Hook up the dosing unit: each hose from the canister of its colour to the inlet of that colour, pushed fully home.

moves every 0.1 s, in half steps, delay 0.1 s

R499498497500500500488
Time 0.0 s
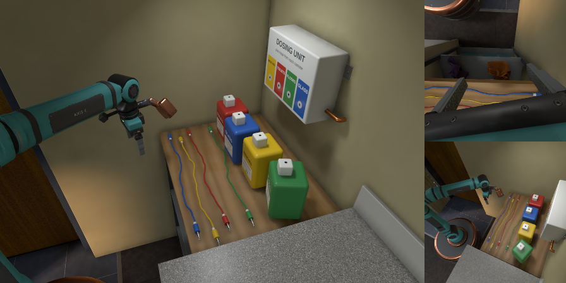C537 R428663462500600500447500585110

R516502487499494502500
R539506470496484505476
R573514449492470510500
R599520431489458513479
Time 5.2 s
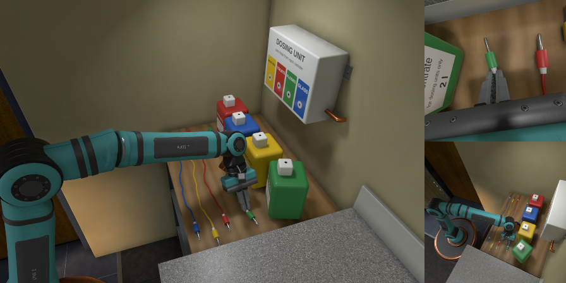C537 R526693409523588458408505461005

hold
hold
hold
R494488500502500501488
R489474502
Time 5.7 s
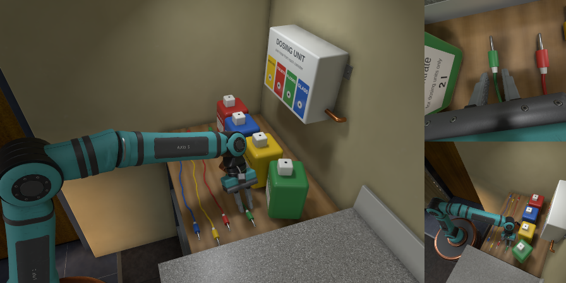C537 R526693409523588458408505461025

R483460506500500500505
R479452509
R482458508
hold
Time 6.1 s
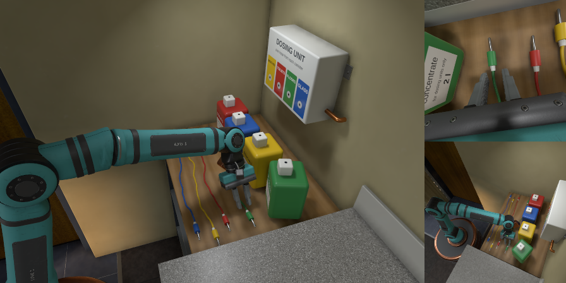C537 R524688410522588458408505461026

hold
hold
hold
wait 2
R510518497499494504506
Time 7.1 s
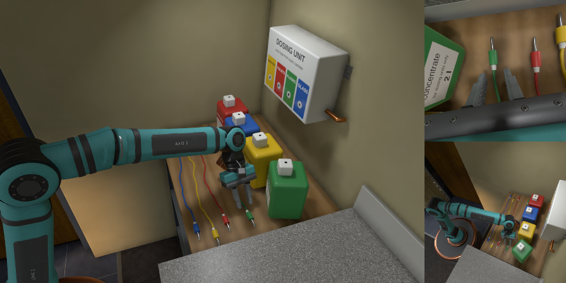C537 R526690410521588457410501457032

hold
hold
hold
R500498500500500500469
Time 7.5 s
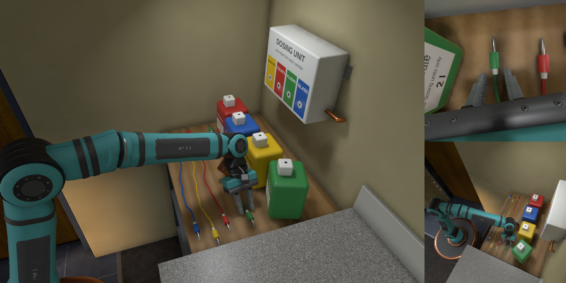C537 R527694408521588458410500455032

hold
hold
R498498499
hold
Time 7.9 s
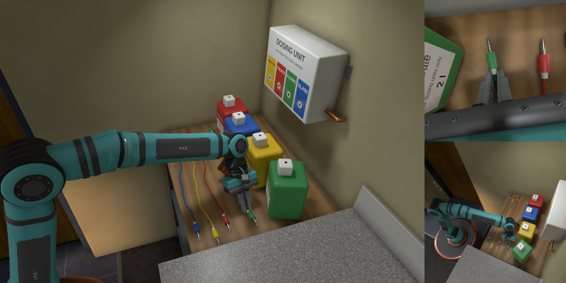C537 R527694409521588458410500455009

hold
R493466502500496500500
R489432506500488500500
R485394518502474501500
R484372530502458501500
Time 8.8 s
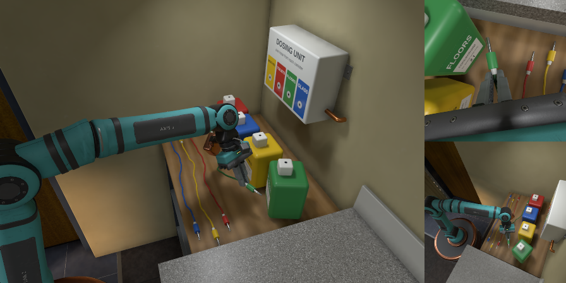C537 R524666417533588467430500428008

R520356565501438498500
R527358570501440498500
R535360571500440500500
R541362571500440500500
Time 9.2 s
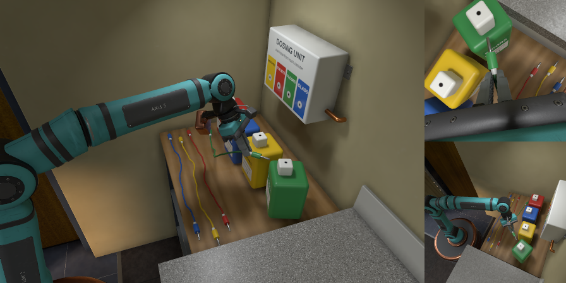C537 R528643428542589481459500409008

R546364571500438500500
R546364571501436498500
R545368573501434498500
R541372571501434498500
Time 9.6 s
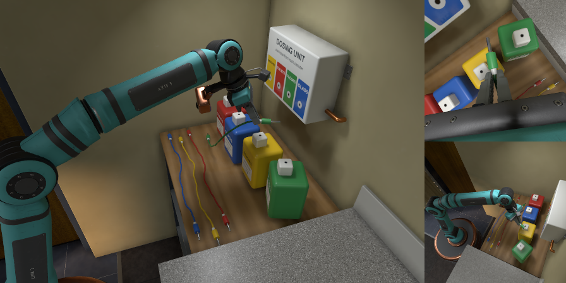C537 R534623438546589494489500401008

R536390563501442498500
R528410549503454499500
R518442531503470499500
hold
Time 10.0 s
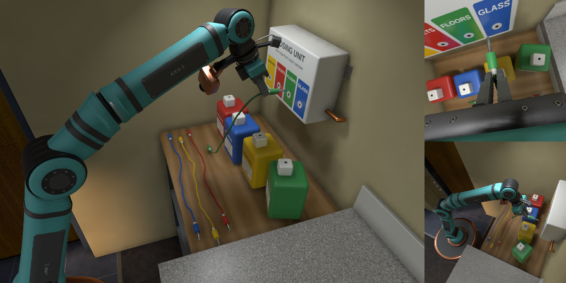C537 R541603450545589511525500403008

hold
hold
R498498499
hold
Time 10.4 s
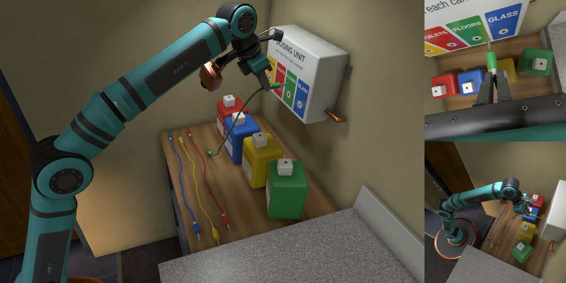C537 R542601451545588514529500404008

hold
R495512507
R492536521
R492562538
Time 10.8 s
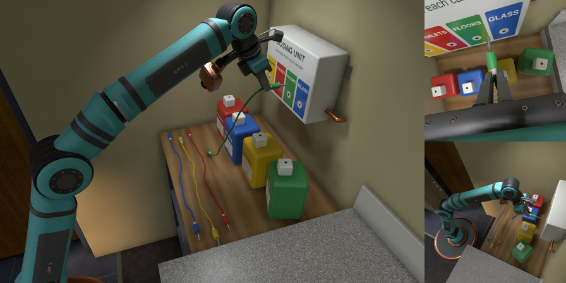C537 R542602451544589514529501404008

R496578550
R506572547
R519550535
R524526522499500502500
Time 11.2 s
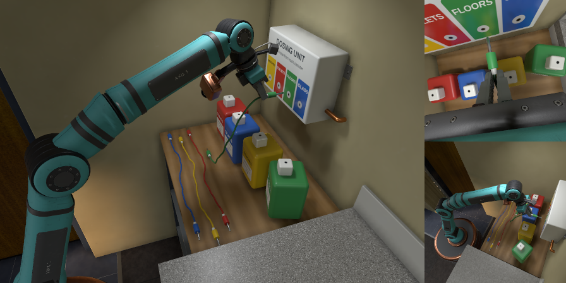C537 R542614459545588514528500404008

R527508513
R525502507
R525498507
R518496505
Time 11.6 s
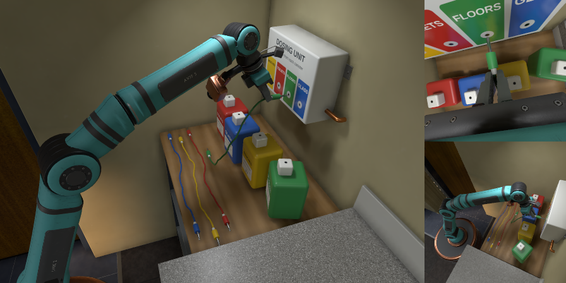C537 R546616462544589513529500404008

R512498502
hold
hold
hold
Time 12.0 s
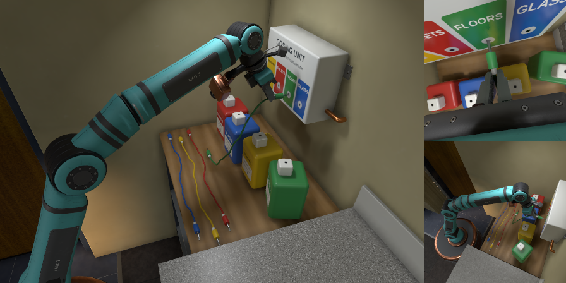C537 R549616462544589513528500404008

hold
hold
R506496500
R514496503501500498500
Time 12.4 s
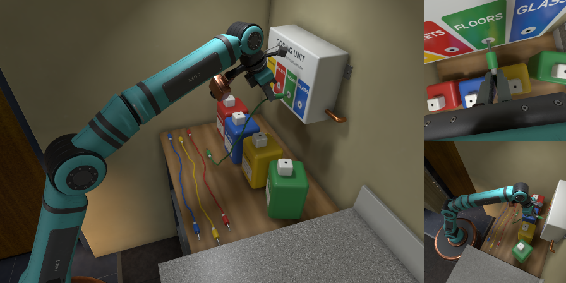C537 R549616462544589513528500404008

R524500505501500496500
R528502506502500494500
R531504508
R531504508502498494500
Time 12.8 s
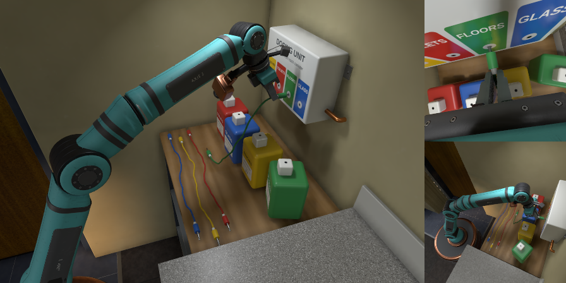C537 R551616463545588514528500404008

R537504510
R539504511
R532504510
R521504506501500496500
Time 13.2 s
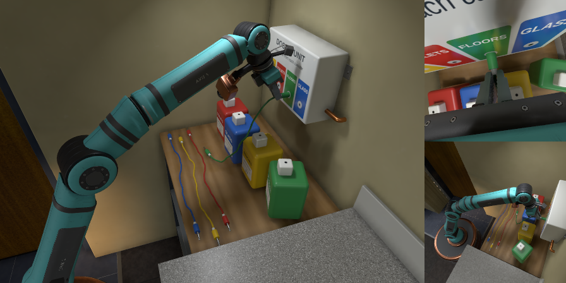C537 R554616464545588514529500404008

R515502506501500496500
R507500503501500498500
R506500502
hold
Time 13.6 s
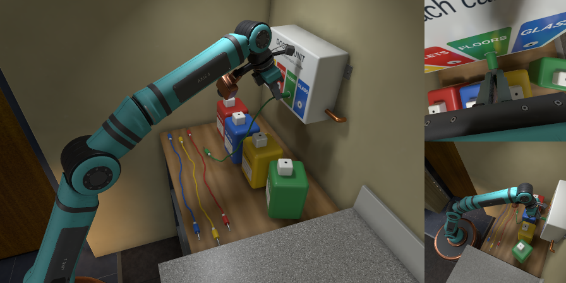C537 R554616464543589513528500404008

hold
hold
R503500499
R499500497501500498517
hold
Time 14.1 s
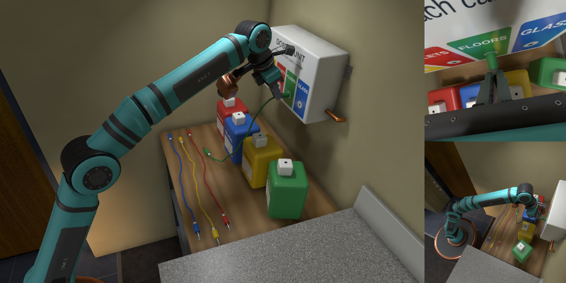C537 R554616464544589513528500404008

hold
hold
hold
R496496499
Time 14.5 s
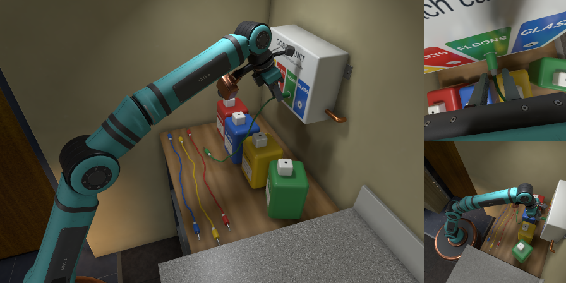C537 R554616464544589513528500404025

hold
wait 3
R497498497
hold
hold
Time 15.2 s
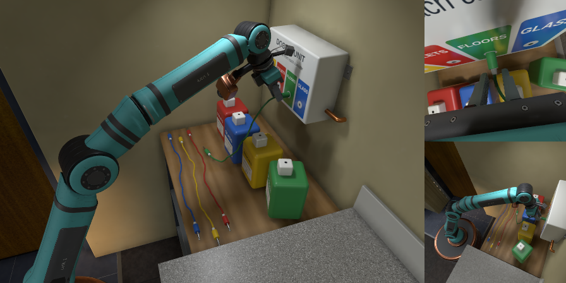C537 R554617464544589513528500404025

hold
hold
R490482494
R475470486501504498500
R454472470501516498500
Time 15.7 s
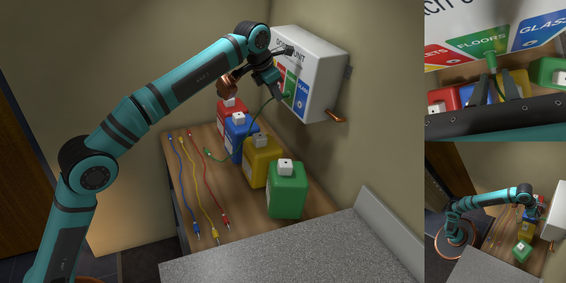C537 R553616463544589513528500404025

R436486450501528498500
R415508427500544500500
R400530408500554500500
R395550400500560500500
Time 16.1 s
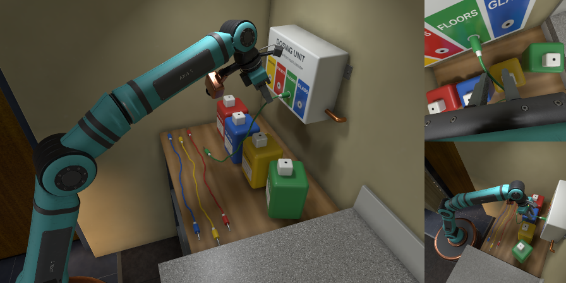C537 R543614455546588505511500401025

R396568396500562500500
R406586400500560500500
R416602401499558502500
R426614408499556502500
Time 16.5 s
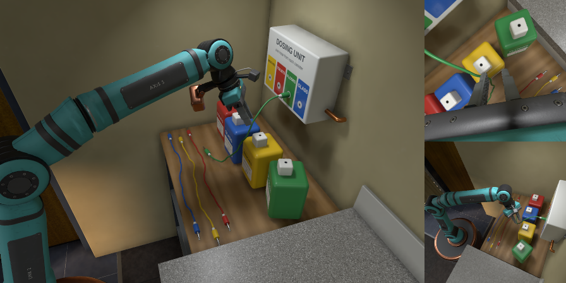C537 R527626438546588490477500403025

R435624413499556502500
R445630419499556502500
R452636424500558500500
R457638428500562500500
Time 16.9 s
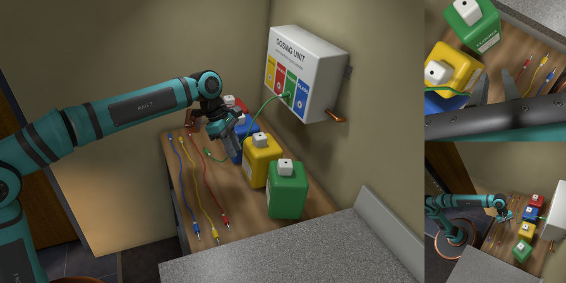C537 R517647424540588475448500415025

R460642431500566500500
R460640436499570502500
R460634437499570502500
R463616445500564500500
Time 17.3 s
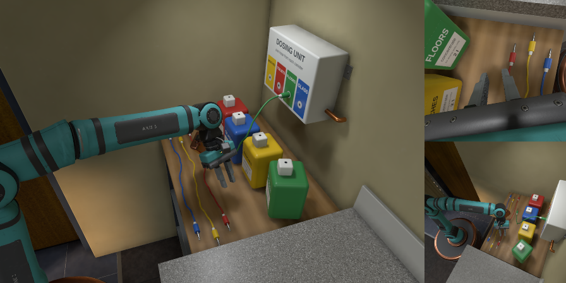C537 R511670413528588462420500440025

R468590456500552500500
R477556470500534500500
hold
hold
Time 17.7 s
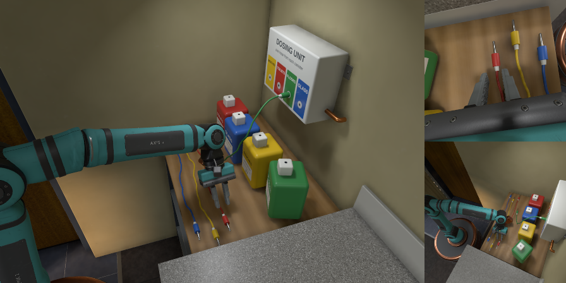C537 R506685406517588456407500464025

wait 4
R500498500
hold
hold
hold
R501520498500506500503
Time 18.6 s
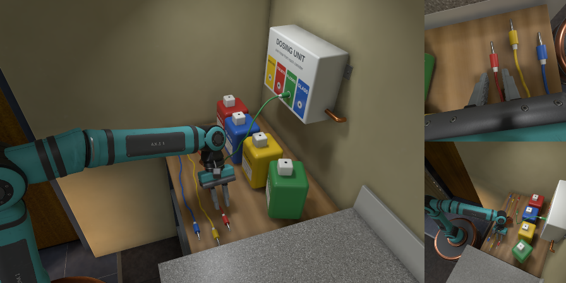C537 R506686406516588456406500466025

R501542496500512500500
R503552493
R504546491
R502528490
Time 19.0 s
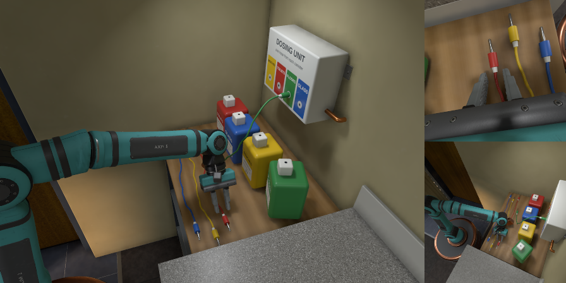C537 R506691406514588455405500470028

hold
R499504497500502500500
R499502497500502500472
hold
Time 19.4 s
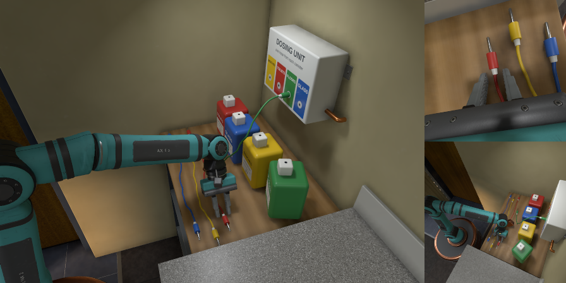C537 R507694405514588455404500471028

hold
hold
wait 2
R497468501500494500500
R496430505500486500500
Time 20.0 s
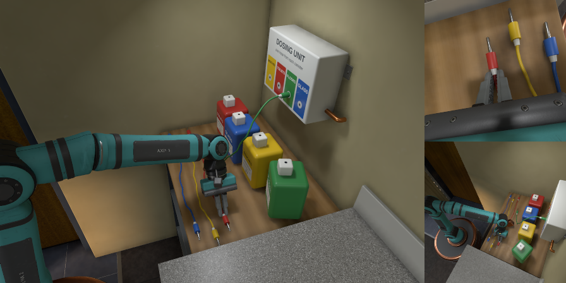C537 R507694405514588455404500471009

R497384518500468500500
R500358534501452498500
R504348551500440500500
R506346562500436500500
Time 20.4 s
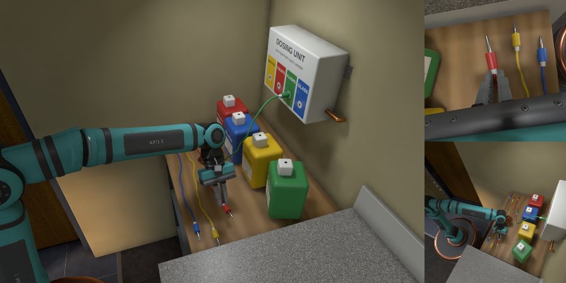C537 R507680407520588457409500458010

R507348571500436500500
R508350580500436500500
R511354588501438498500
R515358596501438498500
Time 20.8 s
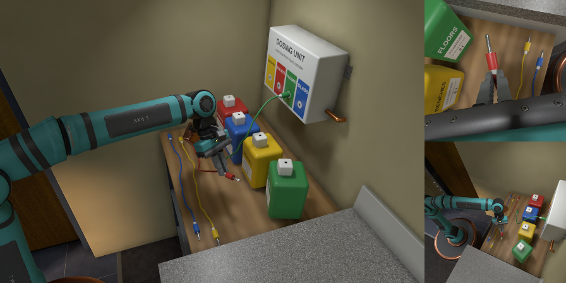C537 R508658417532588466427500431008

R520366604500440500500
R526374613500438500500
R536388623500436500500
R547402629502434501500
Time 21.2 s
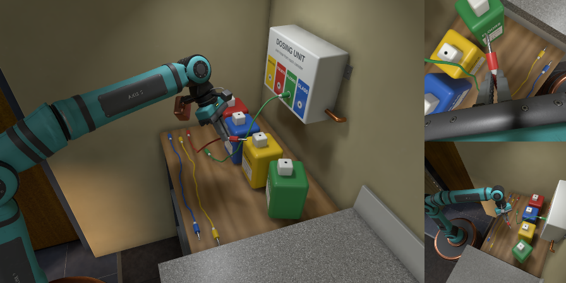C537 R511633435542588481459499409008

R561422637503432499500
R573440639503432499500
R587460636501434498500
R598476625501438498500
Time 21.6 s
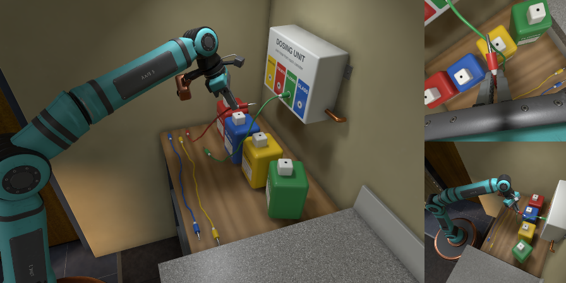C537 R520619457546589498496500400008

R597490599501452498500
R587500570503468499500
R566502540
R548500520
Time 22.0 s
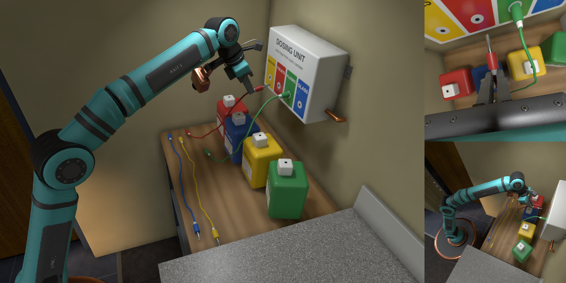C537 R535616475544589511526500403008

R536498512
R529498507
R520500503
R511498500
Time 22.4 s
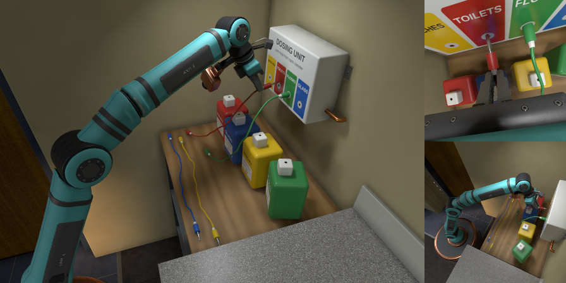C537 R542616479544589513528500404008

hold
hold
hold
R501500498
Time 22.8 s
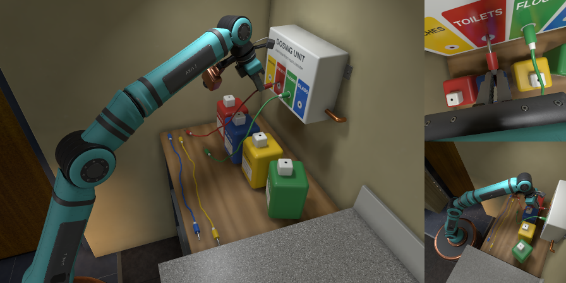C537 R542616479543589513528500404008

R491500495
R482498491
R475496488
hold
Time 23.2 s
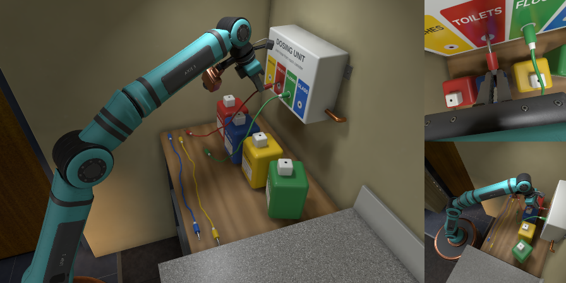C537 R542617479544589513528500404008

R485494494
hold
hold
hold
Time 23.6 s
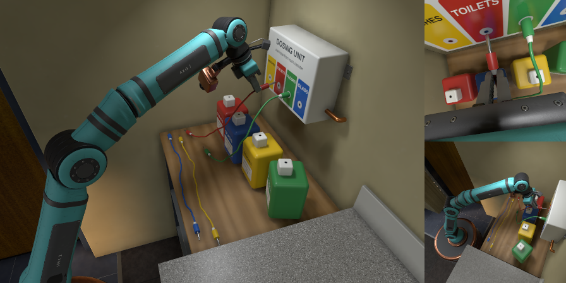C537 R539616478545589513528500404008

hold
hold
R499498497
hold
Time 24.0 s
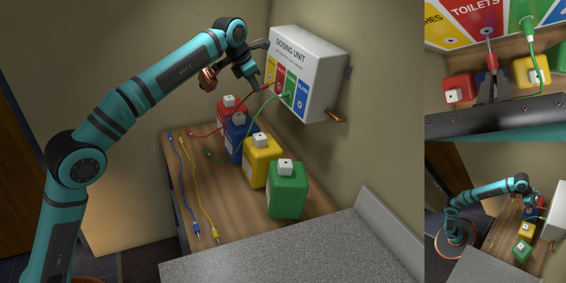C537 R539616478544589513528500404008

R503498497499500502500
R509500499498500506500
R515500501497500507500
R518500503
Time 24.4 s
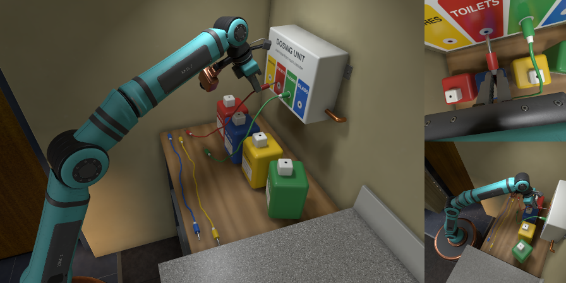C537 R540617478543589513528500404008

R518496503
R518496503
hold
R512498502
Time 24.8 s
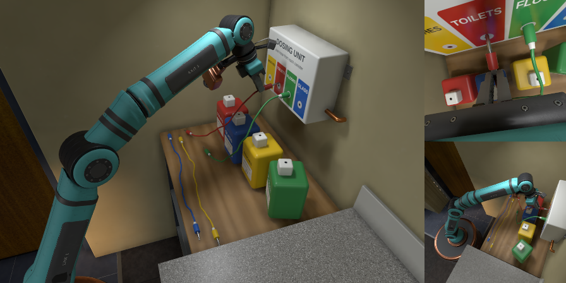C537 R542617479540591512528500404008

R512498502501498496500
hold
hold
R501500498
R493500495
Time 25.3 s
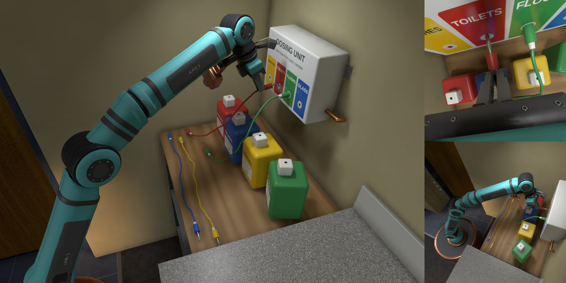C537 R542617479540591512528500404008

R495502496
R499502497
R506502500
R512500502
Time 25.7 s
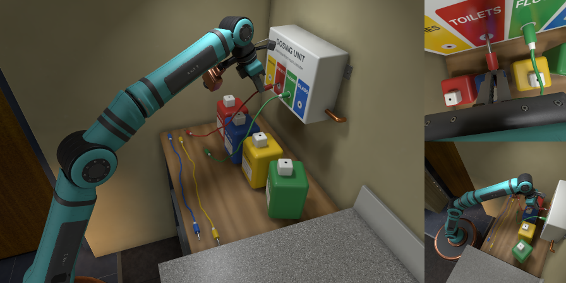C537 R542617478542590512528500404008

hold
hold
hold
R510498502
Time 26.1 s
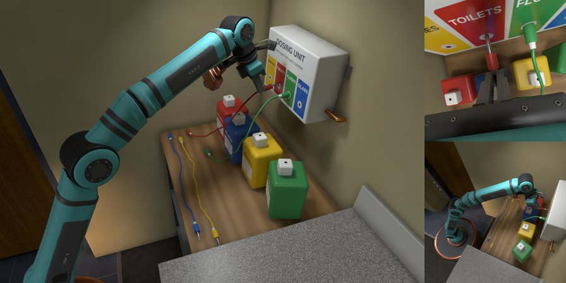C537 R542618479540591512528500404008

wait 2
R500498500
R493496497
R491494501
R495490502
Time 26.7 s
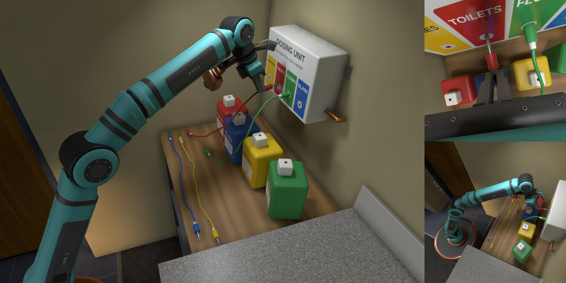C537 R543618479541590512528500404008

R503490503
R511492504
hold
hold
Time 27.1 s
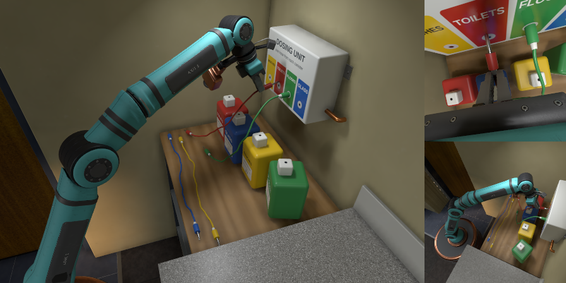C537 R542617479541590512528500404008

R510498502
hold
hold
R499498497
R492498493
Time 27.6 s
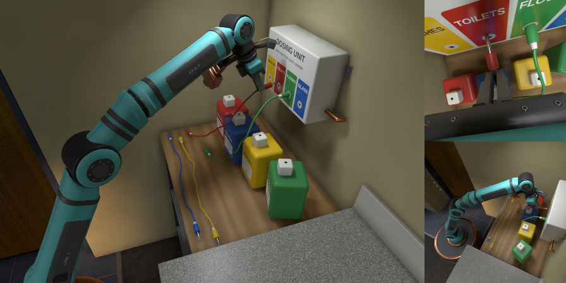C537 R542617479540591512528500404008

R495498490
R499496487
R508494490
R513496494
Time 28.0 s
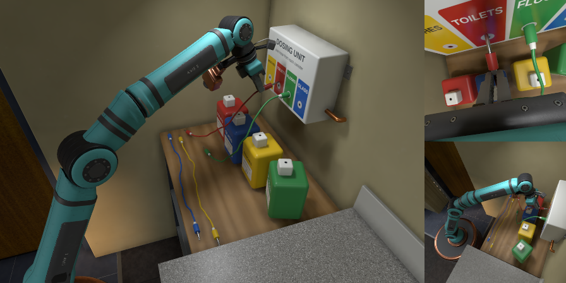C537 R542617478542590512529500404008

R511498498
hold
hold
hold
